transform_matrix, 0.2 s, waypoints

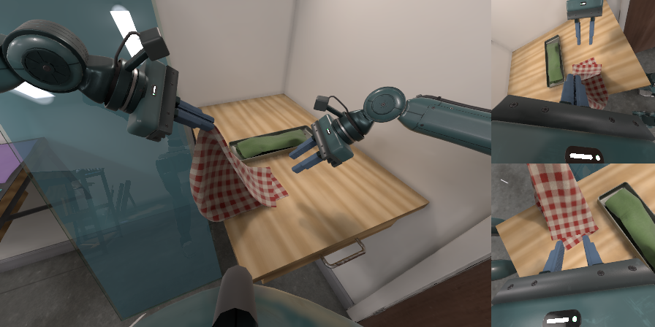R 472 -144 931, 13 63 -76, 99 -4 13, 36. L 436 60 1066, 36 -69 -62, -85 2 -52, 2. Base. Head -2 42. Camera 113 -3 1251, 74 -3 -67, -4 -100 0
right matrix: -0.053 0.990 0.127 0.472 0.773 -0.039 0.634 -0.144 0.632 0.132 -0.763 0.931; gripper: 0.036
left matrix: -0.379 -0.852 0.362 0.436 -0.719 0.024 -0.694 0.060 0.583 -0.523 -0.622 1.066; gripper: 0.002
base: 0.000 0.000 0.000
head: -0.037 0.731

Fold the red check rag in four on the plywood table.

right matrix: -0.032 0.991 0.129 0.464 0.696 -0.071 0.714 -0.137 0.717 0.112 -0.688 0.939
left matrix: -0.255 -0.896 0.363 0.440 -0.706 -0.084 -0.704 0.053 0.661 -0.435 -0.611 1.101; gripper: 0.003
